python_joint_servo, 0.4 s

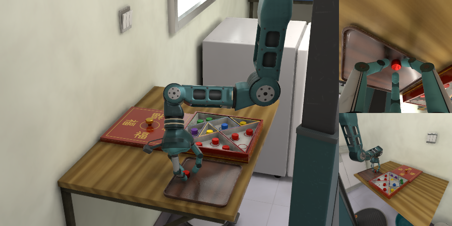R joints -36 -4 97 35 -92 114, 244 191 24, -15 -17 -97, 32 -94 12, 34, tips 0 -25 152, 21 12 152, -22 13 152. Torso joints 804. Base. Camera -495 1176 820, 57 -70 -43, -79 -61 -4
arm.servo_j([-0.634, -0.063, 1.697, 0.610, -1.604, 1.987])
arm.gripper.move(0.034)
arm.move_thumb(0.000, -0.025, 0.152)
arm.move_index(0.021, 0.012, 0.152)
arm.move_middle(-0.022, 0.013, 0.152)
torso.move(0.804)
base.move(0.000, 0.000, 0.000)

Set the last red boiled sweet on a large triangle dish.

arm.servo_j([-0.634, -0.062, 1.695, 0.610, -1.602, 1.985])
arm.gripper.move(0.029)
arm.move_thumb(0.000, -0.022, 0.152)
arm.move_index(0.018, 0.010, 0.152)
arm.move_middle(-0.019, 0.011, 0.152)
